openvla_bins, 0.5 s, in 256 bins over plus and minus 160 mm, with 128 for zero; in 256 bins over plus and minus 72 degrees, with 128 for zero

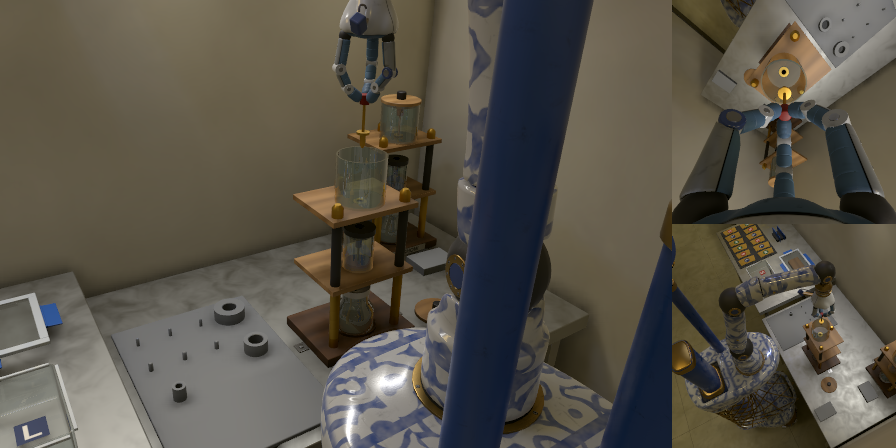R 48 -210 916, -3 90 44, -73 -32 61, 9, tips 0 -12 146, 12 7 145, -11 6 145. Base. Camera 676, 3 -90 -43

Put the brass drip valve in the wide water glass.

127 156 141 127 128 128 0 128 128 128 128 128 128 128 128 128 128 128 128
